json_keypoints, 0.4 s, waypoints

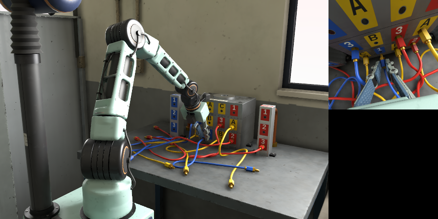R 653 33 57, 56 0 -83, 0 -100 0, 17. Base. Camera -515 -555 474, 81 55 -23, 56 -83 0
{"arm": {"points": [586.3, 33.3, 156.3, 653.3, 51.5, 56.8, 653.3, 15.0, 56.8]}, "base": [0.0, 0.0, 0.000]}

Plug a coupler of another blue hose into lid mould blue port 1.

{"arm": {"points": [598.2, 33.5, 156.6, 665.3, 43.4, 57.1, 665.2, 23.4, 57.1]}, "base": [-0.1, 0.0, 0.000]}
